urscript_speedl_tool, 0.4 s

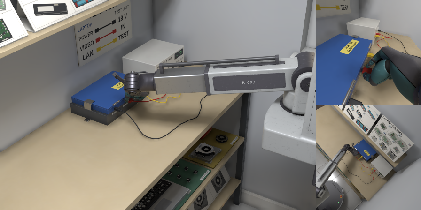R -149 998 1755, -43 85 31, 58 -1 81, 0, tips 13 32 122, 16 61 122, 7 33 70, -8 29 64, -17 31 57. Base. Camera 1074, -1 51 86, 100 2 0

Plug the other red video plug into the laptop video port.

speedl(in_tool([-0.006, 0.000, 0.009, 0.01, 0.34, 0.01]), a=5)
rq_move(255)
set_thumb([0.000, 0.000, 0.000])
set_index([0.000, 0.000, 0.000])
set_middle([0.000, 0.000, 0.000])
set_ring([0.000, 0.000, 0.000])
set_little([0.000, 0.000, 0.000])
set_base([0.000, 0.000, 0.000])
